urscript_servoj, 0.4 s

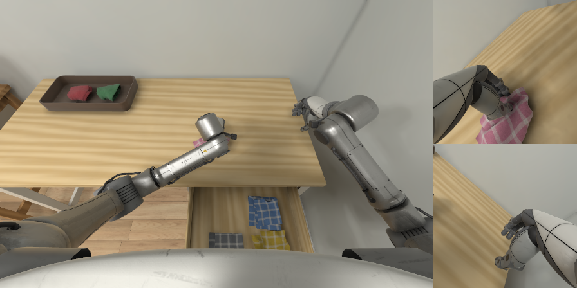R joints 10 41 -16 124 24 -73 30, 590 -319 991, 16 2 -99, 98 14 17, 51, tips 13 17 134, 25 84 135, 7 84 135, -11 84 132. L joints 30 12 -53 91 2 -74 54, 616 -11 845, -1 0 -100, -99 16 1, 10, tips 16 -37 134, 26 -61 136, 7 -64 135, -11 -64 132. Torso joints 835. Base. Head 0 56. Camera 126 -2 1522, 56 0 -83, 0 -100 0
servoj([0.1746, 0.7128, -0.2793, 2.1728, 0.4115, -1.2765, 0.5222]) # right
rq_move(130) # right
set_thumb([0.013, 0.017, 0.134]) # right
set_index([0.025, 0.084, 0.135]) # right
set_middle([0.007, 0.084, 0.135]) # right
set_ring([-0.011, 0.084, 0.132]) # right
servoj([0.5256, 0.2101, -0.9228, 1.5866, 0.0365, -1.2980, 0.9428]) # left
rq_move(230) # left
set_thumb([0.016, -0.037, 0.134]) # left
set_index([0.026, -0.061, 0.136]) # left
set_middle([0.007, -0.064, 0.135]) # left
set_ring([-0.011, -0.064, 0.132]) # left
set_torso([0.835])
set_base([0.000, 0.000, 0.0000])
set_head([0.0013, 0.9759])

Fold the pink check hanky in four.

rq_move(131) # right
servoj([0.5210, 0.2106, -0.9276, 1.5768, -0.0074, -1.2585, 0.9589]) # left
rq_move(181) # left
set_thumb([0.015, -0.027, 0.135]) # left
set_index([0.025, -0.074, 0.136]) # left
set_middle([0.007, -0.075, 0.135]) # left
set_ring([-0.011, -0.074, 0.131]) # left
set_base([0.000, 0.000, -0.0003])
